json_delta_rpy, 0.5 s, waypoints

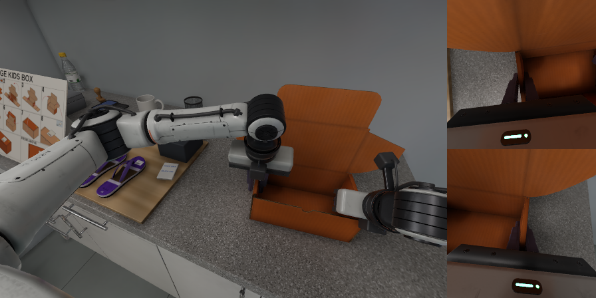R 563 -115 23, 65 11 -75, 17 -98 0, 9. L 504 105 42, 27 4 -96, 18 -98 1, 16. Base. Head 25 38. Camera 148 37 446, 71 33 -62, 42 -91 0

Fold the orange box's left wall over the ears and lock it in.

{"right": {"position": {"x": -0.7, "y": 0.0, "z": 0.1}, "rotation": {"roll": 0.1, "pitch": 0.2, "yaw": 0.5}, "grip": 0.00}, "left": {"position": {"x": 23.1, "y": 3.6, "z": -11.9}, "rotation": {"roll": 5.0, "pitch": -23.4, "yaw": -0.8}, "grip": 0.12}}
